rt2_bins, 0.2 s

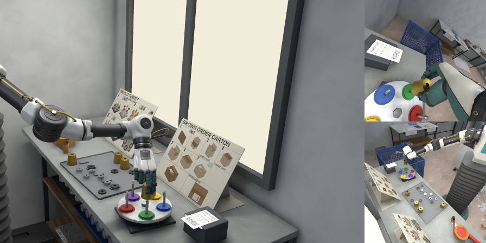R 234 -759 167, -1 1 -100, -70 -71 0, 33, tips 15 23 124, 25 71 125, 6 71 125, -10 43 56, -22 42 51. Base. Camera -797 -1441 827, 83 46 -31, 50 -86 7

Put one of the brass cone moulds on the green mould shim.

0 128 128 123 128 128 128 205 128 128 128 128 128 128 128 128 128 128 128 128 128 128 128 128 128 128
